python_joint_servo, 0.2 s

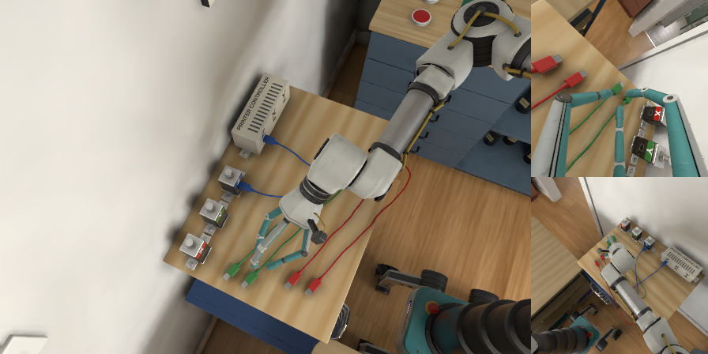R joints 73 38 -94 114 56 -38 80, 584 97 55, 29 65 -70, 93 -3 36, 28, tips 0 -21 200, 17 10 199, -18 11 199. Torso joints 395. Camera 453 226 931, 21 -33 -92, -92 -39 -7
arm.servo_j([1.271, 0.666, -1.642, 1.998, 0.973, -0.669, 1.394])
arm.gripper.move(0.028)
arm.move_thumb(0.000, -0.021, 0.200)
arm.move_index(0.017, 0.010, 0.199)
arm.move_middle(-0.018, 0.011, 0.199)
torso.move(0.395)

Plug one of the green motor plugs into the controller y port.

arm.servo_j([1.301, 0.648, -1.663, 1.967, 1.070, -0.651, 1.302])
arm.gripper.move(0.029)
arm.move_middle(-0.018, 0.010, 0.199)
